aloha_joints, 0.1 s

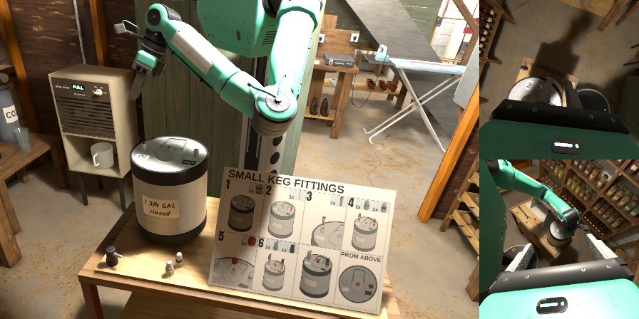R joints 85 38 -27 141 -72 89 7, 319 -81 749, 24 72 -66, 93 3 37, 110. L joints 46 29 -55 124 -139 101 30, 520 79 392, 39 -15 -91, -60 -79 -13, 26. Torso joints 862. Base. Camera 882 891 687, -61 -62 -49, -75 66 8
[0.804, 0.510, -0.958, 2.165, -2.428, 1.765, 0.524, 0.24, 1.488, 0.655, -0.473, 2.456, -1.263, 1.556, 0.123, 1.00, 0.862, 0.000, 0.000, 0.000]

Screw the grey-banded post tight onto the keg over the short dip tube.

[0.866, 0.551, -1.001, 2.138, -2.368, 1.775, 0.577, 0.24, 1.484, 0.656, -0.474, 2.458, -1.267, 1.555, 0.121, 1.00, 0.864, 0.000, 0.000, 0.000]
